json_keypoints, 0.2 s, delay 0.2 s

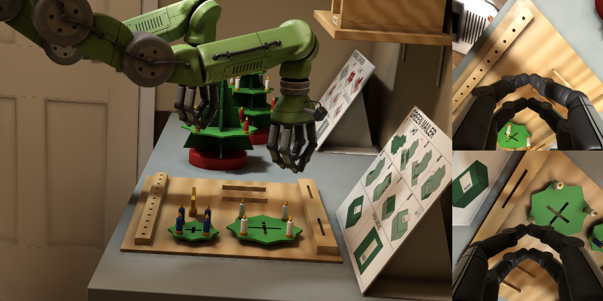R 594 -220 150, 4 -1 -100, -96 -29 -4, 0, tips 18 -7 146, 18 6 146, -18 7 146, -18 -6 146. L 473 47 180, 1 0 -100, 93 36 1, 0, tips 18 8 146, 18 -5 146, -18 -6 146, -18 7 146. Base. Camera -87 -1564 578, 36 90 -26, 93 -35 6
{"right": {"points": [589.2, -219.1, 270.0, 603.8, -217.3, 150.5, 584.6, -223.0, 149.7], "thumb": [18.4, -7.2, 145.9], "index": [18.4, 5.7, 146.1], "middle": [-18.4, 6.7, 145.6], "ring": [-18.4, -6.3, 145.7]}, "left": {"points": [472.1, 46.7, 300.3, 482.3, 50.2, 180.4, 463.7, 43.1, 180.2], "thumb": [18.4, 7.9, 145.8], "index": [18.4, -5.1, 146.1], "middle": [-18.4, -6.4, 145.6], "ring": [-18.4, 6.7, 145.9]}, "base": [0.0, 0.0, 0.000]}

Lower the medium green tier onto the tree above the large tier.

{"right": {"points": [580.9, -267.5, 254.3, 594.0, -266.3, 134.6, 574.8, -271.9, 134.1], "thumb": [18.4, -4.5, 144.2], "index": [18.4, 2.5, 145.2], "middle": [-18.4, 3.5, 144.1], "ring": [-18.4, -3.0, 144.3]}, "left": {"points": [473.5, -20.7, 274.5, 483.4, -16.7, 154.6, 464.9, -24.3, 154.5], "thumb": [18.4, 5.5, 144.3], "index": [18.4, -1.4, 144.8], "middle": [-18.4, -2.2, 144.4], "ring": [-18.4, 3.5, 144.8]}, "base": [0.1, 0.1, 0.000]}
